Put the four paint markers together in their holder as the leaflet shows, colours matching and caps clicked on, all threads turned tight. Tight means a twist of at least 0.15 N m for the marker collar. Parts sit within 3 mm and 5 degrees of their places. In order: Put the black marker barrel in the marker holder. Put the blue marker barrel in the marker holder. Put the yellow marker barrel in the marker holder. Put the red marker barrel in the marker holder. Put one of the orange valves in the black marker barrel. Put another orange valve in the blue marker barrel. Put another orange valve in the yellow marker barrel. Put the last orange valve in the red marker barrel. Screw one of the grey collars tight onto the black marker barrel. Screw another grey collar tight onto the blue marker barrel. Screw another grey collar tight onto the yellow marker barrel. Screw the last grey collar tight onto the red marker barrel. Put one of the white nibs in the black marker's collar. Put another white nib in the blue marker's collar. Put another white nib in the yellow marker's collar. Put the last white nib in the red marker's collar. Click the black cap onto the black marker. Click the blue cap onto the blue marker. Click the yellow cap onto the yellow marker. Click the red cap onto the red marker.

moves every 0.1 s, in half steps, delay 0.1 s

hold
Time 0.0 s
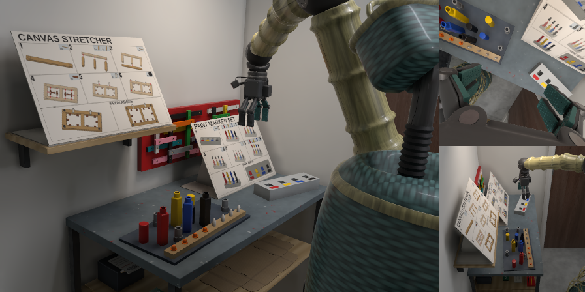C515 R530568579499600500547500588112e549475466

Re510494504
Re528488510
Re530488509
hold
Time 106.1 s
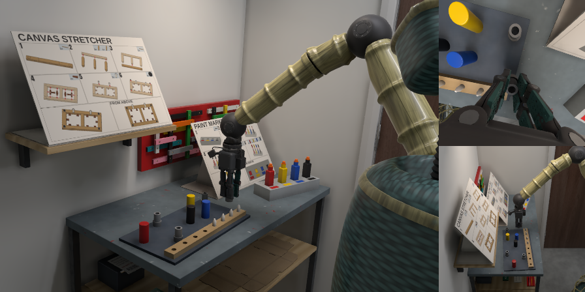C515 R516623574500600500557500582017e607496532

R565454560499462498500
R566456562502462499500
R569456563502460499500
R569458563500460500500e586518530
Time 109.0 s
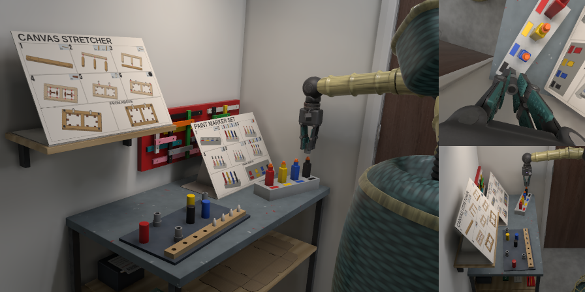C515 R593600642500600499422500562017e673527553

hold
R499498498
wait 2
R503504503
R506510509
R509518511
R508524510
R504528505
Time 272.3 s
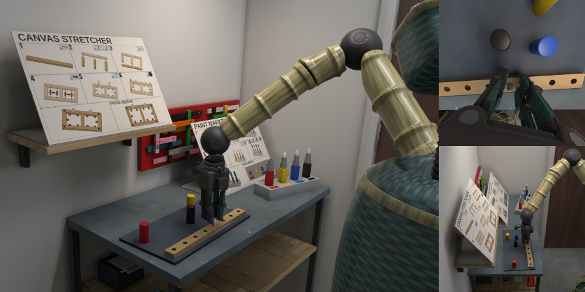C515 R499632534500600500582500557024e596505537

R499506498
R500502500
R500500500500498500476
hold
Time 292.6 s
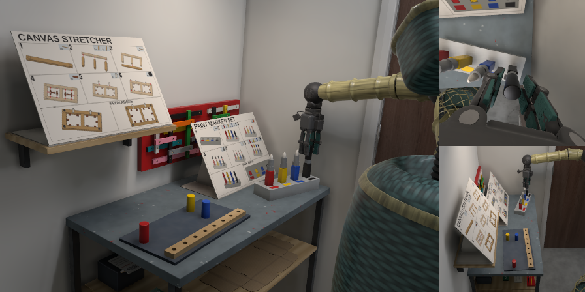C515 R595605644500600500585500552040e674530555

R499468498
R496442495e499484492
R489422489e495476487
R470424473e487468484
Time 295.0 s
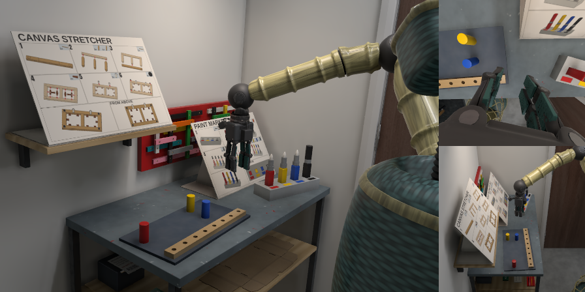C515 R514605572501600501583499556043e621505544

R424530430e425500485
R430532434e427504486
R438536443e435506488
R457542459501498502500e450512494
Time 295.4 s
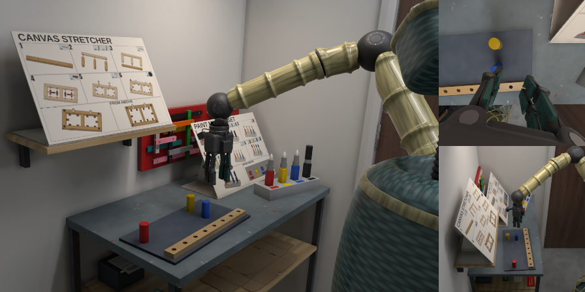C515 R498612558501600500583499556043e604506541

R476544478
R490534491
R497522499
R502510499
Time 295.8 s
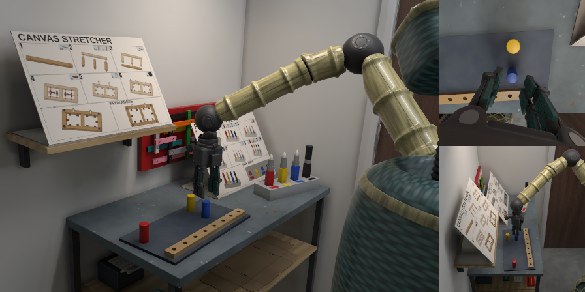C515 R493620553501600500582499557043e599508541

hold
hold
hold
hold
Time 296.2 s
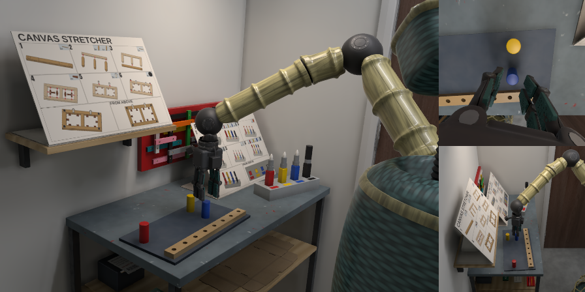C515 R493621553500600500582500557043e599508541

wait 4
R500502500
R499502503
hold
hold
hold
R500514500
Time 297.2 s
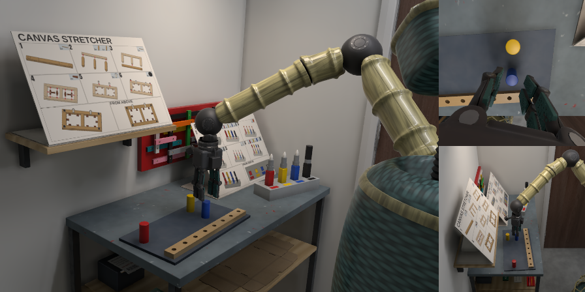C515 R493621554500600500582500557043e599508542

R501532502
R501546502
R500550500e486522514
R502540499
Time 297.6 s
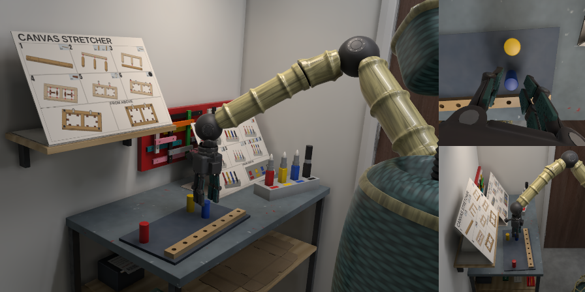C515 R493627554500600500582500557043e597510542

R500524500
R499510498
hold
hold
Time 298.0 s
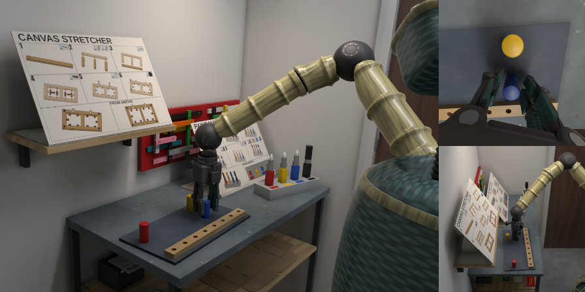C515 R493633554500600500582500557043e595513544

R500500500500500500470
R500500500
hold
hold
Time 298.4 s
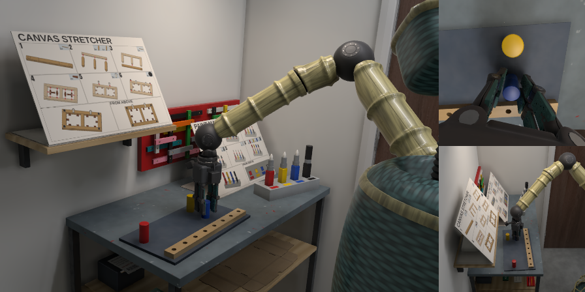C515 R493633554500600500582500557025e595513544

hold
hold
R503484501
R507468506
R521452520
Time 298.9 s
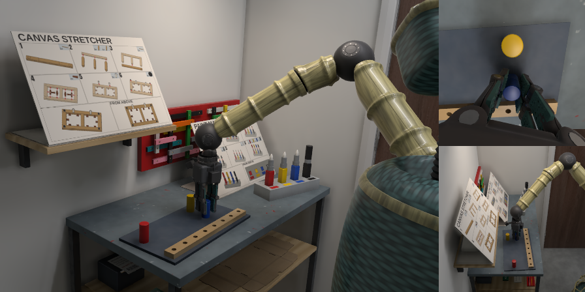C515 R494631555500600500582500557024e597511544

R537442537500502500500e557484507
R554438553e574488513
R562444563e577490514
R566450566e576492512
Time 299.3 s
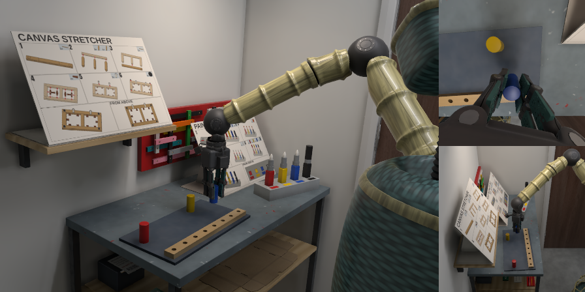C515 R501621562500600500583500556024e607509545

R567454568499502498500e573496509
R568456567e570498508
R568456567e570500508
R567454568e568502507
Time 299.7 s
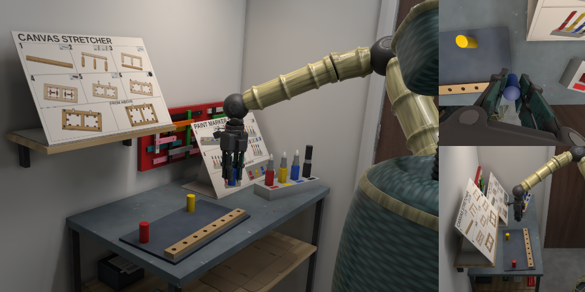C515 R518609578500600500583500556024e628508548

R567456570502502499500e564504504
R569456569e562504503
R568456567e557506503
R567454568e552506500
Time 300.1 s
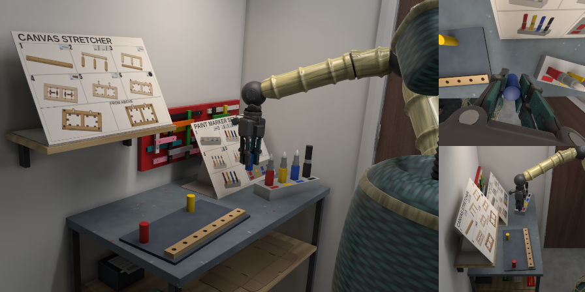C515 R532601591500600500584500555024e639509548

R567456568499502498500e548508500
R567454568e546508501
R568454567e541508500
R568456567502502499500e539510501
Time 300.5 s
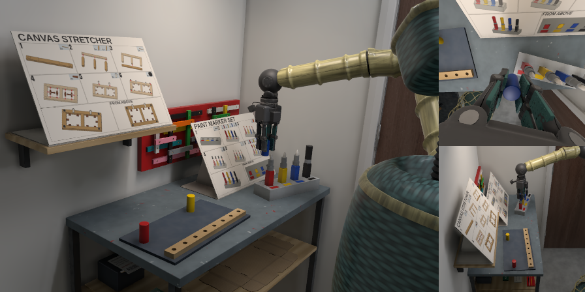C515 R549590608500600499584501554024e653511549

R567458568e535510501
R567462570e529512503
R570466571e526514505
R569474569e522516506
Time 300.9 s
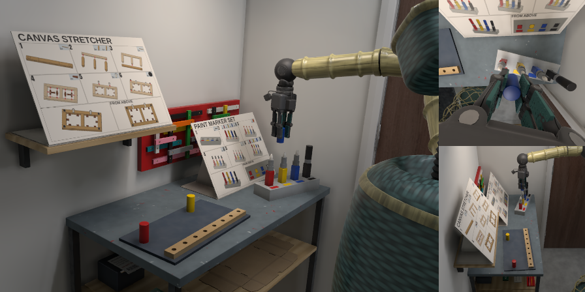C515 R564581622499600500584501554024e660515549

R565486564502502499500e518516508
R552508552e515518511
R537528537e512520513
R519544520e509518511
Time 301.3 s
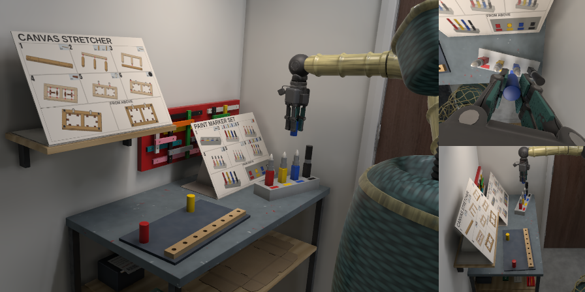C515 R578580635499600500585501553024e664519551

R507550506e506516510
R499538498e503512507
R498522496500502500500
hold
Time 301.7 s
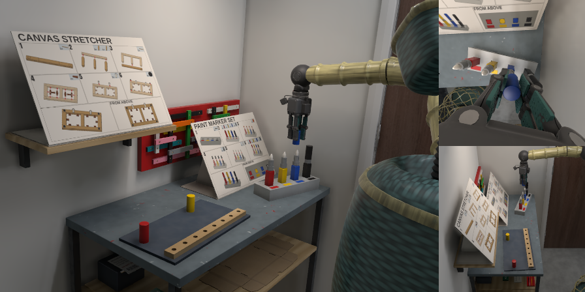C515 R579590637500600500585500553024e665521553

R499500498500500500500
hold
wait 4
R498498496
hold
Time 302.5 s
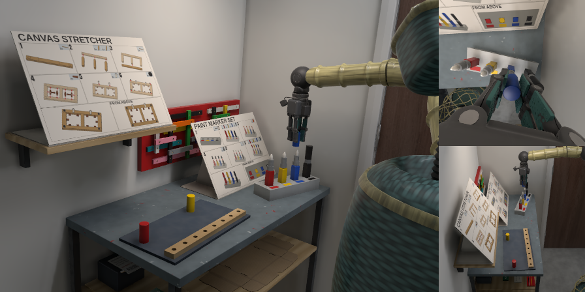C515 R580590637500600500585500552024e665521553

hold
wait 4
R501504493
R506512489
R508522488
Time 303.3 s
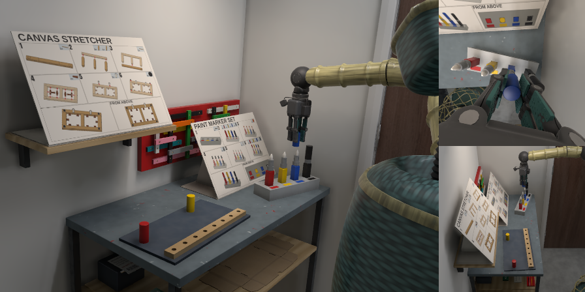C515 R580591636500600500585500552024e665521553

R506528489
R503532492
R501530497
R499524498
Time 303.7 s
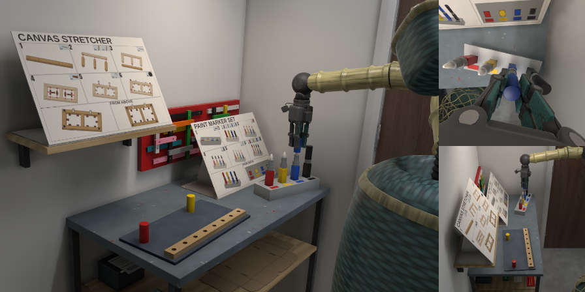C515 R581597634500600500585500552024e668523553

R499516498e504510505
hold
R499500498
hold
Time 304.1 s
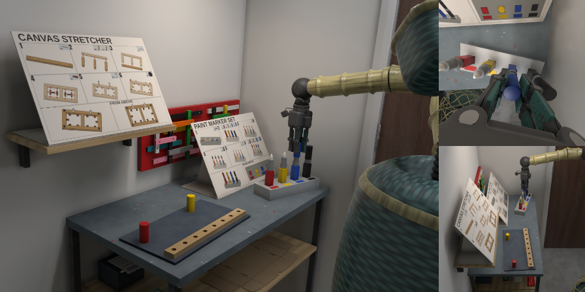C515 R581601634500600500585500552024e668524554

hold
R499510498
R502522499
R500530500
R499532498
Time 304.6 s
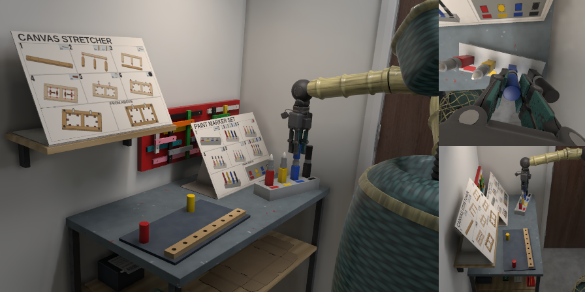C515 R581604634500600500585500552024e668525554

R499526498
R501524497
R502518499
R503510501
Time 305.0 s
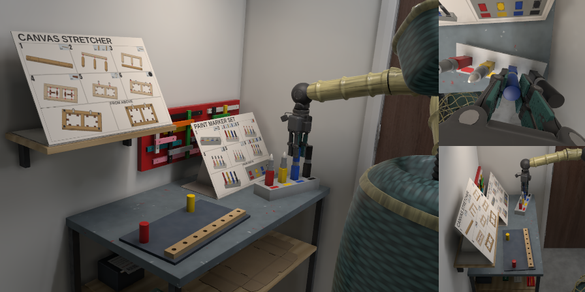C515 R581605634500600501585500552024e668525554

R500498500e503504503
R500486500
R499480498
R499480498
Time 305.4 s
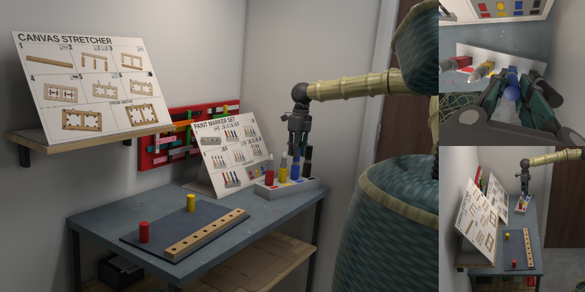C515 R581605634500600500585500552024e668525554

hold
hold
hold
R499498498
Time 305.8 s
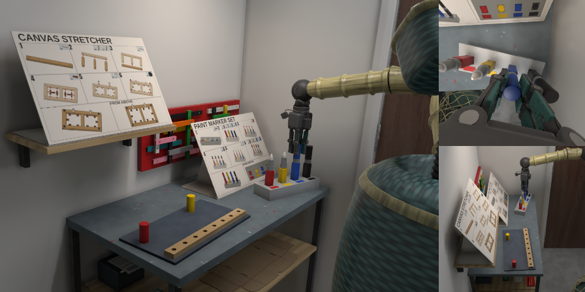C515 R581602634500600500585500552024e668525554

hold
R499504498
R499510498
R499514498
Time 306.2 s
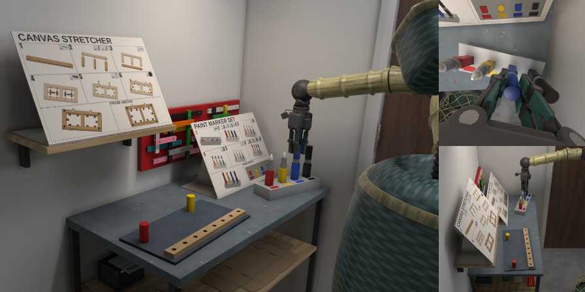C515 R581603634500600500585500552024e668525554

R499510498
R499504498
R499502498500500500516
hold
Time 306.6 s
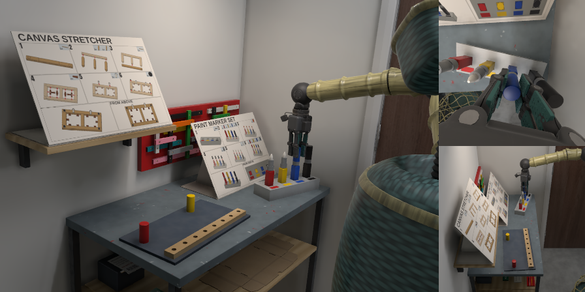C515 R581605634500600500585500552024e668525555

hold
hold
R501496497
R499484498
